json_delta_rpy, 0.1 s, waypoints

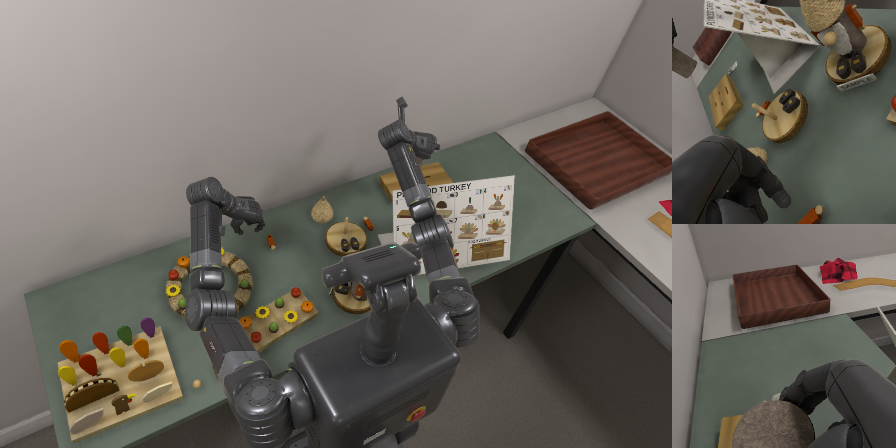R 623 -579 276, 55 -33 -77, -52 -86 0, 54, tips 15 10 124, 24 79 125, 6 79 125, -10 42 56, -22 41 51. L 597 13 187, 17 -4 -98, 23 97 0, 18, tips 15 -24 124, 15 -70 125, 6 -44 74, -10 -40 66, -22 -39 60. Base. Camera -350 360 1374, 55 -37 -75, -49 -87 7

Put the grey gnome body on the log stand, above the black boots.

{"right": {"position": {"x": 0.5, "y": -0.2, "z": -0.2}, "rotation": {"roll": -0.1, "pitch": -0.2, "yaw": 0.5}, "grip": 0.41, "thumb": {"thumb_x": 0.9, "thumb_y": 21.8, "thumb_z": -2.8}, "index": {"index_x": -1.1, "index_y": -11.0, "index_z": -1.6}, "middle": {"middle_x": -0.2, "middle_y": -11.2, "middle_z": -2.6}, "ring": {"ring_x": -0.5, "ring_y": -0.5, "ring_z": 0.6}, "little": {"little_x": 0.3, "little_y": 0.0, "little_z": -0.1}}, "left": {"position": {"x": 0.3, "y": -0.3, "z": -0.2}, "rotation": {"roll": -0.4, "pitch": 0.1, "yaw": -0.4}, "thumb": {"thumb_x": 0.1, "thumb_y": 0.5, "thumb_z": 0.2}, "index": {"index_x": -0.3, "index_y": 1.0, "index_z": 0.0}, "middle": {"middle_x": -0.1, "middle_y": 0.7, "middle_z": -0.8}, "ring": {"ring_x": -0.1, "ring_y": -0.4, "ring_z": -0.7}, "little": {"little_x": 0.2, "little_y": 0.0, "little_z": 0.1}}, "base": {"forward": 4.8, "left": -47.2, "turn_left": 0.0}}
